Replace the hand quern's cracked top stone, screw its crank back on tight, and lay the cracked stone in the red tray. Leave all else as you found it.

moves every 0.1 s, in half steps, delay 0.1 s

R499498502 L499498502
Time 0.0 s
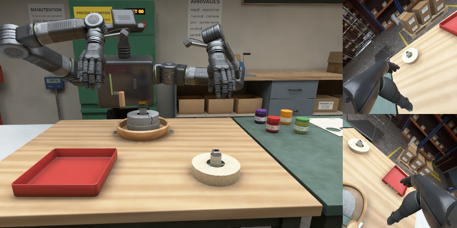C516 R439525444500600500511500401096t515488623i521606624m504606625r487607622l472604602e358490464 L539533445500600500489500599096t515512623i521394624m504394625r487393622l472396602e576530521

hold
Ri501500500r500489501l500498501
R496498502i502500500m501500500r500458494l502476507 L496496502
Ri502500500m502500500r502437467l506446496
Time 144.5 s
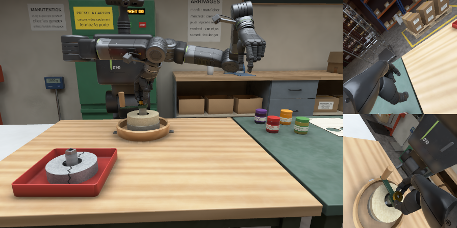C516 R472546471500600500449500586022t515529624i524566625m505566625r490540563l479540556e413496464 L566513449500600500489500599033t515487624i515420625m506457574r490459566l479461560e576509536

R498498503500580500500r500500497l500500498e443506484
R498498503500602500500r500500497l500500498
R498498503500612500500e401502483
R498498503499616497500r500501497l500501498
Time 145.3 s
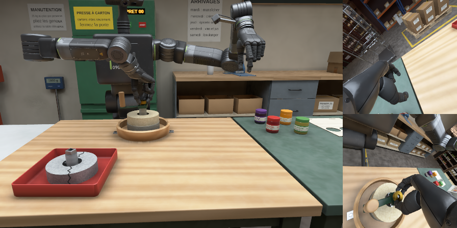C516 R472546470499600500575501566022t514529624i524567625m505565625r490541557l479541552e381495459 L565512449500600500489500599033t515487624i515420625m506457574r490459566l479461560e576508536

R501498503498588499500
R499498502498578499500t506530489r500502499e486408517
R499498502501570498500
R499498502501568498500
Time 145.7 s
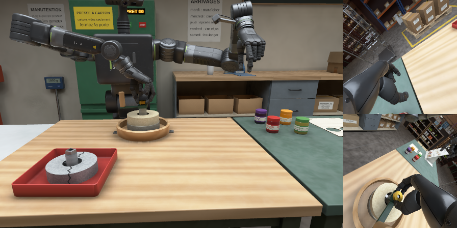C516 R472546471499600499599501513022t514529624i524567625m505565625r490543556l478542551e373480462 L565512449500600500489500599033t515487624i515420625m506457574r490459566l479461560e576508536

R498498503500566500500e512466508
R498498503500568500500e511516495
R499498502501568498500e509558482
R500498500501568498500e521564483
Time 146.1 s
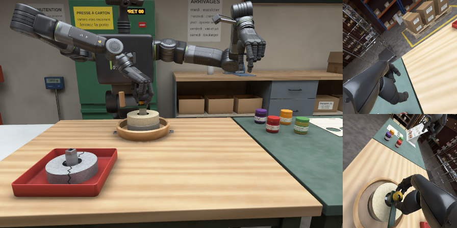C516 R471546471499600500595500468022t514529624i524566625m505565625r490543556l478542551e374473463 L566513449500600500489500599033t515487624i515420625m506457574r490459566l479461560e576509536

R500498500500566500500
R500498500500562500500
R500498500499558502500
R500498500499556502500
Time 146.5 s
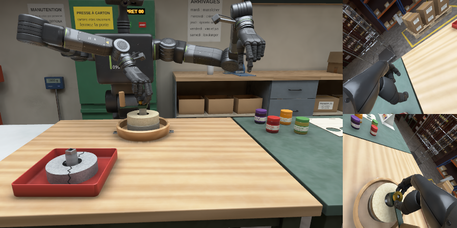C516 R472546471500600501576500435022t513529624i524566625m505565625r490543556l478542551e379481461 L565512449500600500489500599033t515487624i515420625m506457574r490459566l479461560e576508536

R500498500500554500500
R498498499500554500500t510530488m500488495
R498498499500554500500
R498498499499540502500
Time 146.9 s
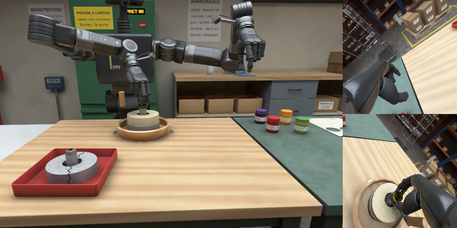C516 R472546471501600500543500410021t510529624i524565625m506565625r490543556l478542551e388481461 L565512449500600500489500599033t515487624i515420625m506457574r490459566l479461560e576508536

R500498500499520502500t513530488
hold
Rt515530488m500487494
hold
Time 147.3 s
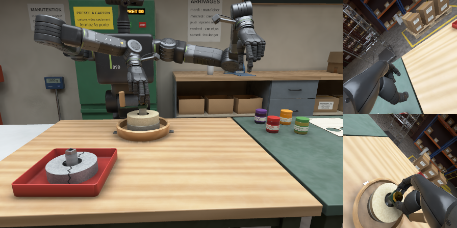C516 R472546471500600499532499405020t509530624i524565624m506565625r490543556l478542551e393481461 L565512449500600500489500599033t515487624i515420625m506457574r490459566l479461560e576508536

R498496499502506501500
R498496499502514501500t516530488e513496502
R500498500500526500500
R500498500500538500500t517531488
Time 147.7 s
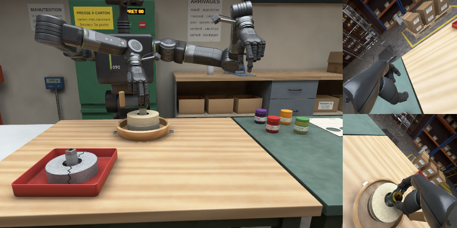C516 R472546471500600500529500404021t509529624i524565624m506565625r490543556l478542551e394481461 L565512449500600500489500599033t515487624i515420625m506457574r490459566l479461560e576508536

R500496500500548500500
R500498500502552501500e548534503
R500498500502550501500t518531487
R500498500502542501500
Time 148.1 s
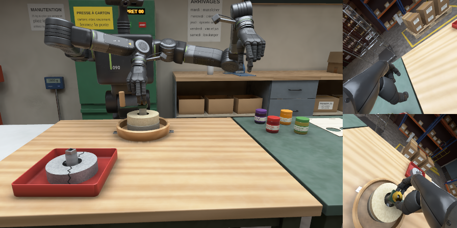C516 R472546471500600500497500400020t508529624i524565624m506565625r490543556l478542551e401483462 L565512450500600500489500599033t515487624i515420625m506457574r490459566l479461560e576509536

R500496500500532500500t521531487
R502496501500520500500
Rt522531487i496485495m499489496
hold
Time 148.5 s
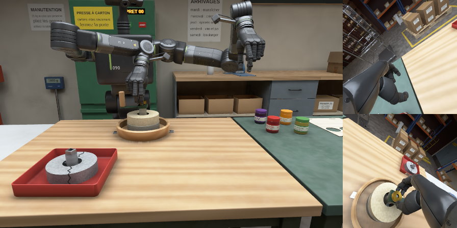C516 R470546471500600500480500402018t510531623i524566625m506561623r490543556l478542551e406486462 L565512449500600500489500599033t515487624i515420625m506457574r490459566l479461560e576509536

Ri497483494m500494498
hold
R508498498501516498500
R508498498501534498500t507528489i500486496m500493497
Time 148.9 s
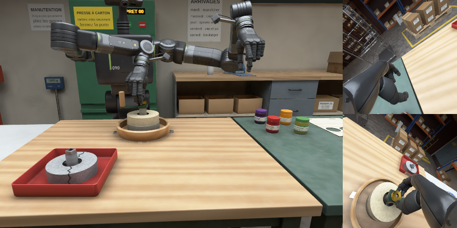C516 R470546471500600500479500402017t510531623i522567625m505560623r490543556l478542551e406486462 L565512450500600500489500599033t515487624i515420625m506457574r490459566l479461560e576509536

R508496498500534500500
hold
Rt513526490m500491496
hold
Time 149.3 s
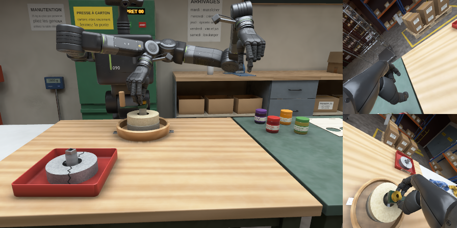C516 R471546471499600499463499407015t505533622i524566625m505561623r490543556l478542551e410488463 L565512450500600500489500599033t515487624i515420625m506457574r490459566l479461560e576509536

hold
Rt510517495i499491498m500494498
Rt502504499i500498499m500499499
Rt500499500i500501500m500501500
R506494499t501499500i500501500m500501500
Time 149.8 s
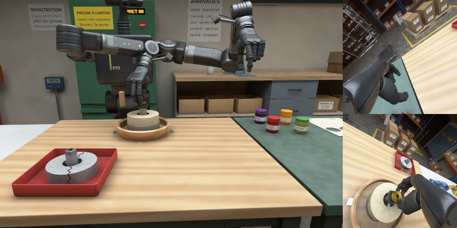C516 R471546471499600499463499407017t504532623i524566625m505561623r490543556l478542551e410488463 L565512450500600500489500599033t515487624i515420625m506457574r490459566l479461560e576509536

R503482499t502499500i500502500m500501500e502480504
R502466501503500499500t503499500i500503500m500501500e498456506
R499448502503498499500t506493501i500507500m500506500r500499502l500499501e494440508
R496436502502492501500t507486501i500512500m501514500r500500504l501498505e490430512
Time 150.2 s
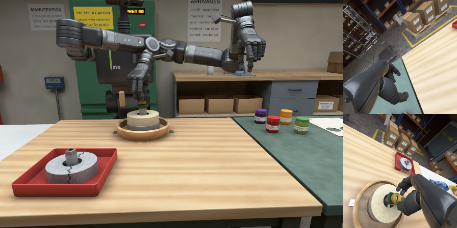C516 R472542471500600499463500407023t505529623i524569625m505564624r490543556l478542551e410484464 L566512449500600500489500599033t515487624i515420625m506457574r490459566l479461560e576508536

R491418499500482500500t507482501i500516500m501518501r500499504l500499503e476412518
R486408493500476500500t505483501i500517501m501517501r500497504l501498503e460404521
R468416476502470501500t503489501i500510501r500498504l501498503e431406521
R448434459502468501500i500502500r500499505e404436511
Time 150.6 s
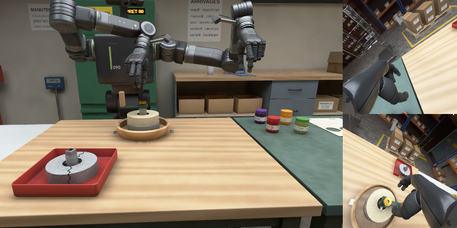C516 R470526469500600500475500403063t513509624i524589626m506585625r490541561l479539556e405467467 L566512449500600500489500599033t515487624i515420625m506457574r490459566l479461560e576509536

R429466444500472500500t501498500l500500502
R422496437500476500500m500501500
R421518434500480500500t501500500r500500501l500500501
R423524435500482500500l500500501
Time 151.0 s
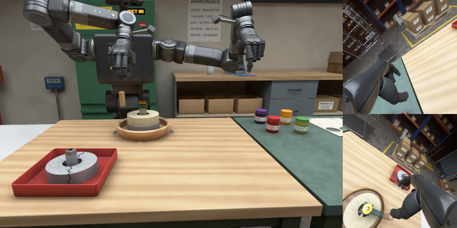C516 R457521458500600500494500400067t514506624i524588625m506588625r490540565l479539558e384461467 L565512449500600500489500599033t515487624i515420625m506457574r490459566l479461560e576509536

R422526437500484500500
R422524437500484500500
R422524437498484499500
R420524436498482499500
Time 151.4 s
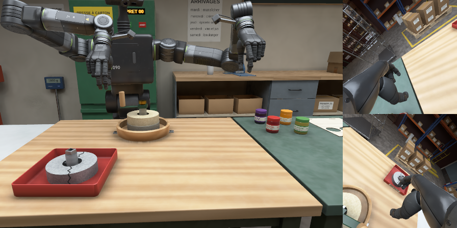C516 R442526445500600500506500400068t515505625i524588625m506588625r490540566l478539559e363469467 L565512449500600500489500599033t515487624i515420625m506457574r490459566l479461560e576509536

R424524440500484500500
R431520445500486500500
R447516458500488500500
R462510470498492499500
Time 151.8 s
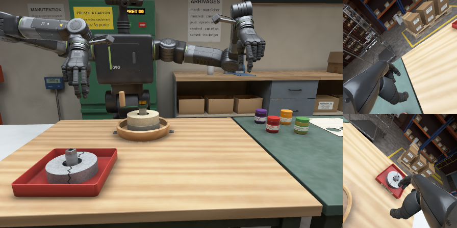C516 R427531433500600501517501401068t515505625i524588625m506588625r490540566l478539559e346477472 L565512449500600500489500599033t515487624i515420625m506457574r490459566l479461560e576509536

R480504487
R491500496
hold
hold
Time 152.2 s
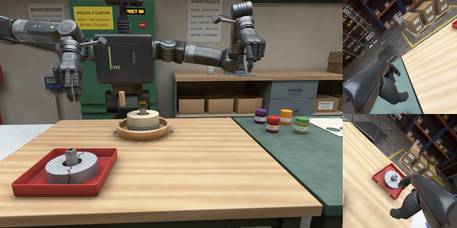C516 R424532430500600500520500402068t515505625i524588625m506588625r490540566l478539559e342479474 L565513449500600500489500599033t515487624i515420625m506457574r490459566l479461560e576509536

R499498502500500500500
hold
hold
hold
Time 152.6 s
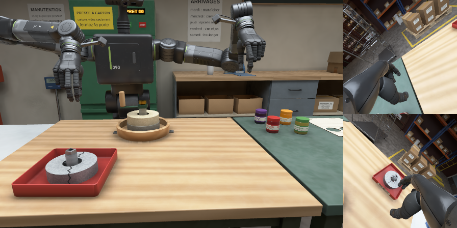C516 R424532430500600500520500402068t515505625i524588625m506588625r490540566l478539559e342479474 L565513449500600500489500599033t515487624i515420625m506457574r490459566l479461560e576509536

hold
hold
hold
hold
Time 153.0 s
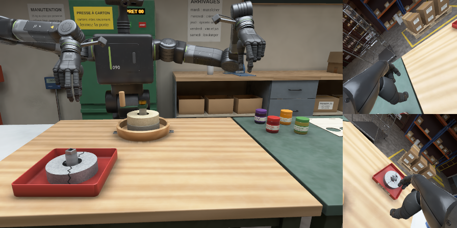C516 R424532430500600500520500402068t515505625i524588625m506588625r490540566l478539559e342479474 L565513449500600500489500599033t515487624i515420625m506457574r490459566l479461560e576509536

done
